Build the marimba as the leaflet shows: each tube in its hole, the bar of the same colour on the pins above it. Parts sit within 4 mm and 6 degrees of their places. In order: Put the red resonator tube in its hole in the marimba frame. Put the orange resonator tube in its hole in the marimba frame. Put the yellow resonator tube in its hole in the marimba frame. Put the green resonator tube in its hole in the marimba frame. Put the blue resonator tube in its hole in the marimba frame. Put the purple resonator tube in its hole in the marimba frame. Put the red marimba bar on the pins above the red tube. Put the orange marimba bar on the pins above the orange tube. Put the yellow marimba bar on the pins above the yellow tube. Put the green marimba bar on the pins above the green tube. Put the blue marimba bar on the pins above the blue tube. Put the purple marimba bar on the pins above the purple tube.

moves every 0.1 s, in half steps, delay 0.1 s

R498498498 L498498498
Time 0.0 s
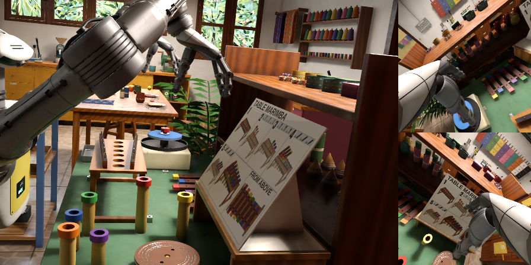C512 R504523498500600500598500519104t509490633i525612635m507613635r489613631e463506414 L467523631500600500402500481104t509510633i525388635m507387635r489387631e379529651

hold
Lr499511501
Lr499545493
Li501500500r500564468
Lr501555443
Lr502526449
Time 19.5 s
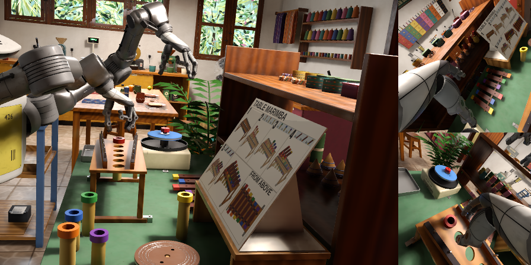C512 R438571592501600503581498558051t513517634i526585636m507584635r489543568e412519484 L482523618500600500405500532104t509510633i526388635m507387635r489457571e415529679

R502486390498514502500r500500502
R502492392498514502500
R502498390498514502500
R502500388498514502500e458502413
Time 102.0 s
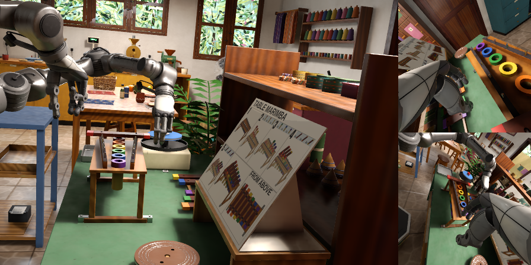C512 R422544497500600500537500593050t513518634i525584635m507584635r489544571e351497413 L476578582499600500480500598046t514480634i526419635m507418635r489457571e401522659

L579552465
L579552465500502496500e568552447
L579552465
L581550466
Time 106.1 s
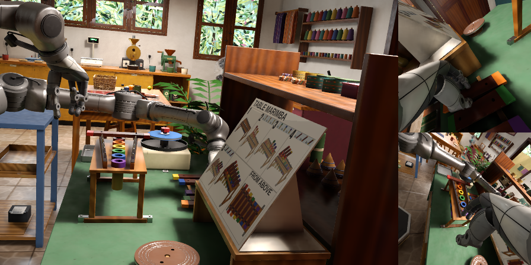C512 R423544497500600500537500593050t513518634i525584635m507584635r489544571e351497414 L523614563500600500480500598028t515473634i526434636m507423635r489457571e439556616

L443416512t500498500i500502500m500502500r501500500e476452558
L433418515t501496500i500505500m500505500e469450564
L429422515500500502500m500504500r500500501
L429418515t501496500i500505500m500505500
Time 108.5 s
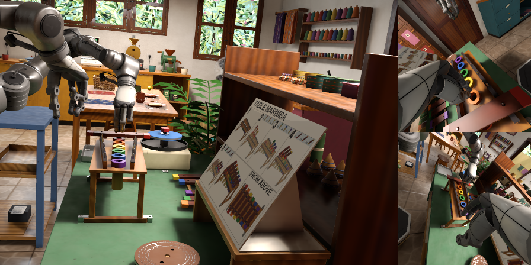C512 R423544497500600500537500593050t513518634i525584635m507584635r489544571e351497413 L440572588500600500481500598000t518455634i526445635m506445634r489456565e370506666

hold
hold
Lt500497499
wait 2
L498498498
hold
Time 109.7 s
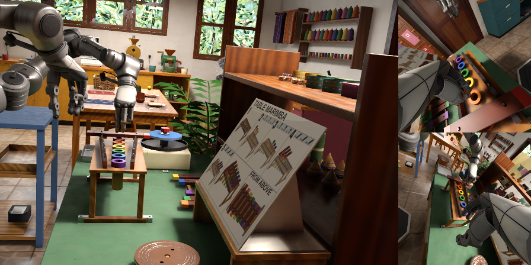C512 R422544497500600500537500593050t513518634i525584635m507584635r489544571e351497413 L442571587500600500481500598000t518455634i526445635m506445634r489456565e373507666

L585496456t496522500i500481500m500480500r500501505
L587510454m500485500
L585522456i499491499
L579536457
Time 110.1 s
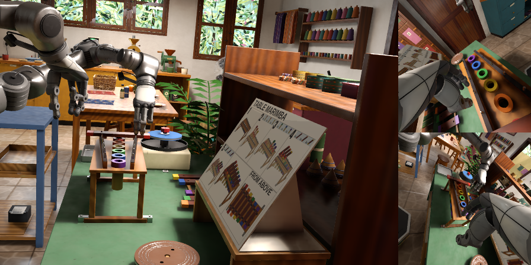C512 R423544497500600500537500593050t513518634i525584635m507584635r489544571e351497413 L460570578499600500481500598036t514476634i526425636m507424635r489457571e393516662

L575550459
L569564463
L562572468
L558576470
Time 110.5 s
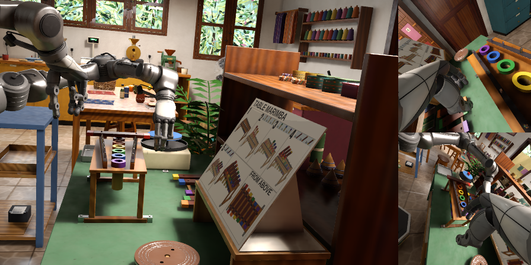C512 R422544497500600500537500593050t513518634i525584635m507584635r489544571e351497413 L477581570499600500481500598043t514479634i525420635m507420635r489457571e411528653

L558576468
L558576470e552548450
L556576470e550552447
L546572475e539552455
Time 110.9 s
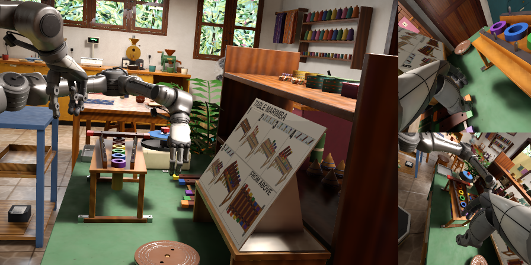C512 R422544497500600500537500593050t513518634i525584635m507584635r489544571e351497413 L491598563499600500481500598043t514479634i525420635m507420635r489457571e422540644

L531570482e526544466
L515556491e516536477
L502536498e507518490
L498520500e505514492
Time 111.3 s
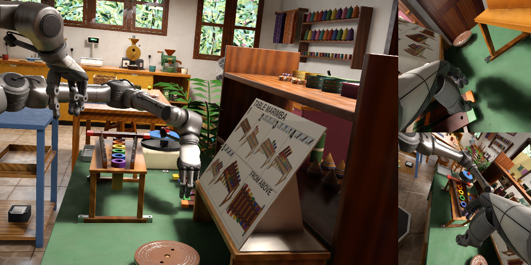C512 R423544497500600500537500593050t513518634i525584635m507584635r489544571e351497413 L499613559499600500481500598043t514479634i525420635m507420635r489457571e428549637

L498508500e502508496
Le502504496
hold
hold
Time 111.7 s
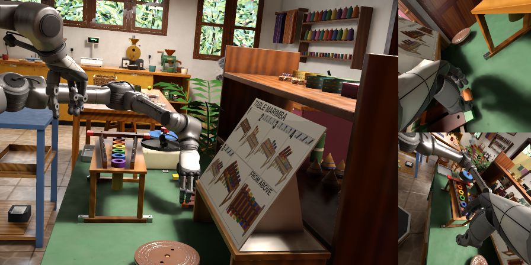C512 R422544497500600500537500593050t513518634i525584635m507584635r489544571e351497413 L499617559500600500481500598043t514479634i525420635m507420635r489457571e429551636

hold
L496508500500502500500
L496516498
L498514496
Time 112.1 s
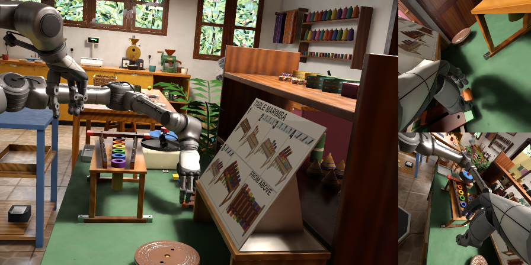C512 R422544497500600500537500593050t513518634i525584635m507584635r489544571e351497413 L499617559500600500481500598043t514479634i525420635m507420635r489457571e429551636

L498508496
L499504490
L499500484
L501496482
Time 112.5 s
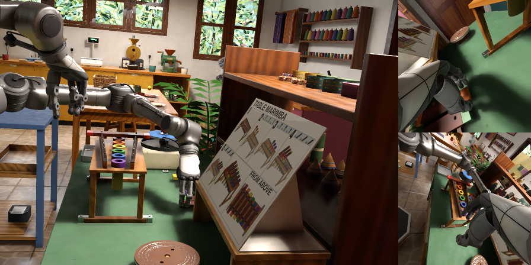C512 R422544497500600500537500593050t513518634i525584635m507584635r489544571e351497413 L499620558500600500482500598043t514479634i525420635m507420635r489457571e429553635

L501496482
L501498486
L501498492
L506496498
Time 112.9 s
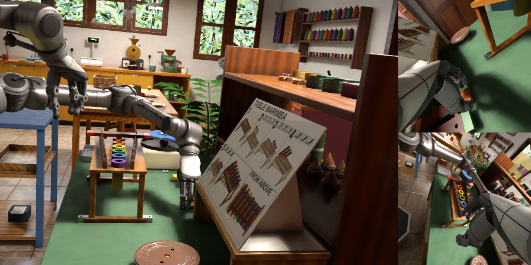C512 R422544497500600500537500593050t513518634i525584635m507584635r489544571e351497413 L500620554500600500482500598043t514479634i525420635m507420635r489457571e431553633

L514496501
L526496504
L539496509
L547498509
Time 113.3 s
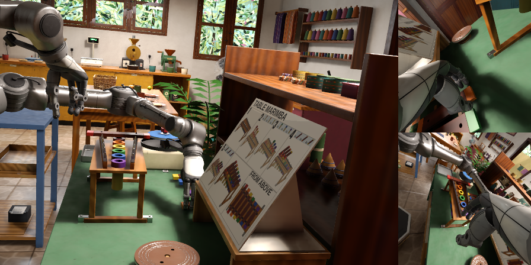C512 R422544497500600500537500593050t513518634i525584635m507584635r489544571e351497413 L504620555500600500482500598043t514479634i525420635m507420635r489457571e432555630

L553498512
L553498512
L553496510
L545496509
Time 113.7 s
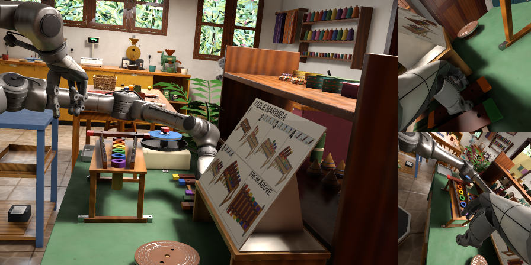C512 R422544497500600500537500593050t513518634i525584635m507584635r489544571e351497413 L516620557499600500482500598043t514479634i525420635m507420635r489457571e437558621

L534496506
L516498503
hold
hold
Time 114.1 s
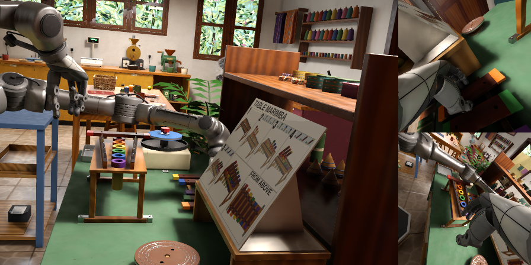C512 R422544497500600500537500593050t513518634i525584635m507584635r489544571e351497413 L524620559499600500482500598043t514479634i525420635m507420635r489457571e440559611

hold
hold
L498496498500498498500t501496500i500503500m500504500
L496498498500496498500t501494500i500504500m500505500
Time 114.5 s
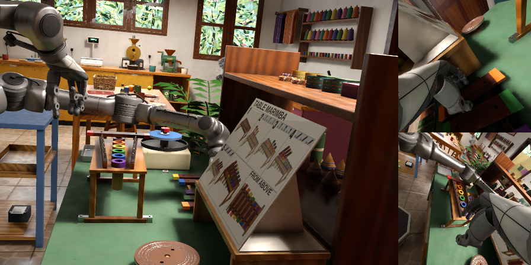C512 R422544497500600500537500593050t513518634i525584635m507584635r489544571e351497413 L524620559500600500481500598043t514479634i525420635m507420635r489457571e440559611

L496500500i500504500m500505500
L496500500500498500500t500501500i500504500m500505500
L496502500i500504500m500501500
L498504500i500504500
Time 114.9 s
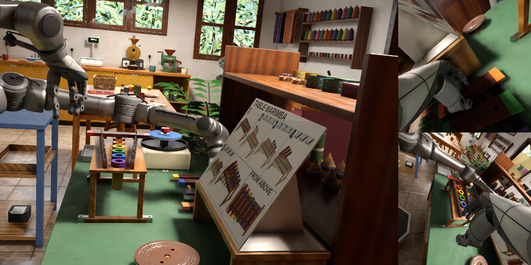C512 R422544497500600500537500593050t513518634i525584635m507584635r489544571e351497413 L524621559500600500479500598035t514476634i525425635m507425636r489457571e440559612

Li500505500m500499500e503500486
Lt500495499i500501499m500503499
Lt501487498i499504499m500507498r500499498
Lt502479496i499507498m500510497r500500497
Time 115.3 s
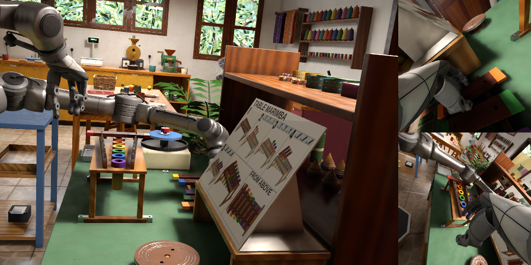C512 R422544497500600500537500593050t513518634i525584635m507584635r489544571e351497413 L524622559500600500479500598034t514477634i526427635m507426635r489457571e440559612

Lt501480496i499509498m499509497r500500497
Lt501481495i499511497m499511496r500500497
Lt501481495r500500497
Lt501481495r500500497
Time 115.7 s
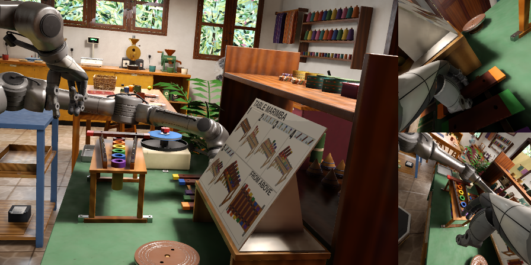C512 R422544497500600500537500593050t513518634i525584635m507584635r489544571e351497413 L524622559500600500479500598031t515474634i526427635m506427635r489456567e440559612

Lt501481495r500499497
L494494500t501480495r500499497
Lt501480495m500510497r500499497
L496496500t501480495r500499497
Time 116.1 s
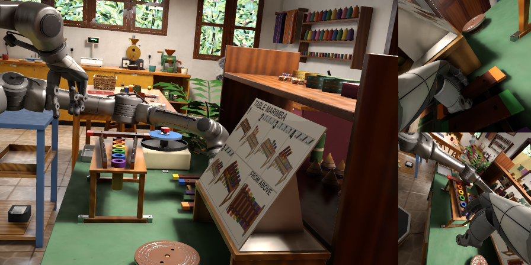C512 R422544497500600500537500593050t513518634i525584635m507584635r489544571e351497413 L524621559500600500479500598031t514474634i526427635m506427635r489455563e440559612

Lt501480495
Lt501480495r500499498
L496494500t501480495r500499499
L496488500t501480495
L496476506t501480495r500499500
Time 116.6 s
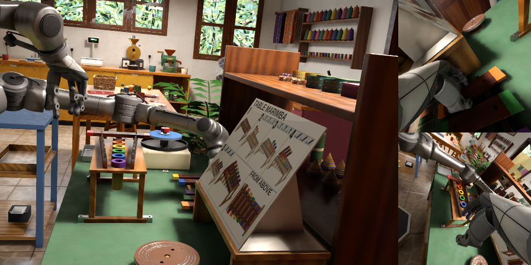C512 R422544497500600500537500593050t513518634i525584635m507584635r489544571e351497413 L524621559500600500479500598031t514474634i526427635m507427635r489454560e440559612

L493462518t501480495
L480444523t501480495i499510498
L465430520t501480495e483464549
L449424514t501480495e476454560
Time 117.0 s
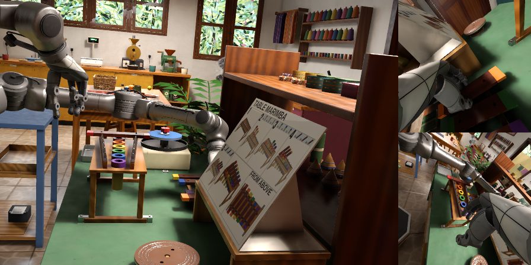C512 R423544497500600500537500593050t513518634i525584635m507584635r489544571e351497413 L523614562500600500479500598031t514474634i526428635m507427635r489453560e438555617

L435422513t500480495
L427426515t500480495
L425424517t500480495
L425426517t500480495
